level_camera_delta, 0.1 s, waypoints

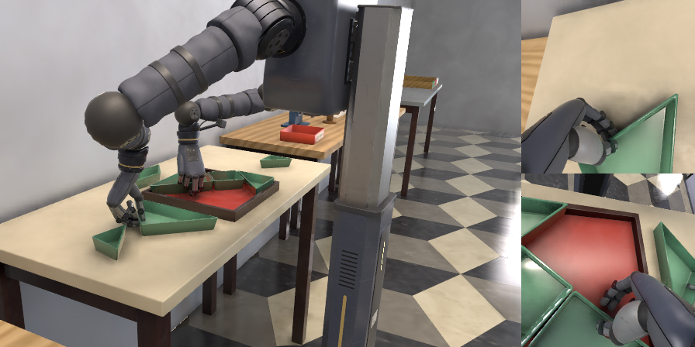R -184 457 1325, -20 87 44, 37 48 -79, 20, tips 15 29 125, 24 64 125, 6 64 125, -10 41 64, -21 39 59. L -287 469 1094, 46 88 15, 83 -48 28, 1, tips 15 -39 124, 23 -55 125, 6 -55 125, -10 -41 63, -21 -39 57. Base. Camera 491, 1 29 96, 100 -4 0

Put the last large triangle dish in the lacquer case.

R500498500500500500500t500499500i500499500m500500499r500500500l500500500 L500499500500500500500t502480492i498509496m499509495r500500498l501500499 B500500499
